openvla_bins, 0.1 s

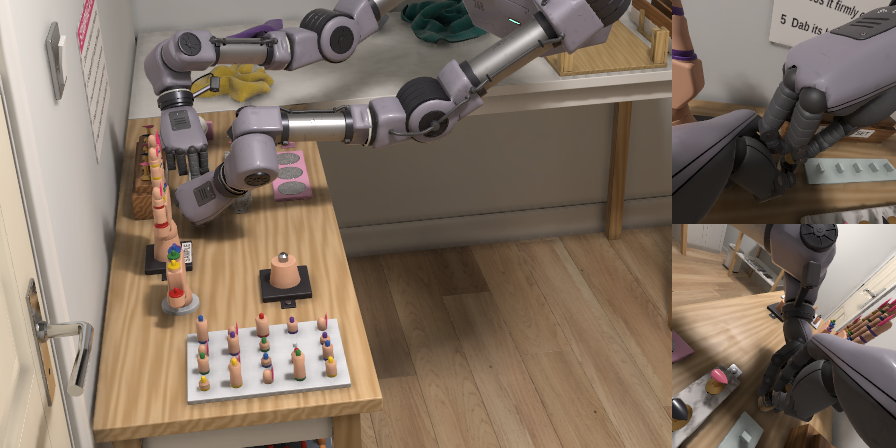R -249 -76 2036, 6 89 45, 29 42 -86, 6, tips 15 36 124, 21 49 123, 5 65 127, -12 43 56, -28 40 51. L -249 -34 2048, -5 27 96, 94 -30 14, 7, tips 14 -32 124, 22 -64 125, 5 -45 63, -12 -43 56, -28 -40 51. Base. Camera 949, -5 -88 -47

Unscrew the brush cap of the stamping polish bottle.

128 128 128 128 128 128 45 128 125 128 128 133 128 128 131 127 128 127 130 128 127 130 128 128 128 128 128 128 0 128 128 128 128 128 128 128 128 128 128 128 128 128 128 128 128 128 128
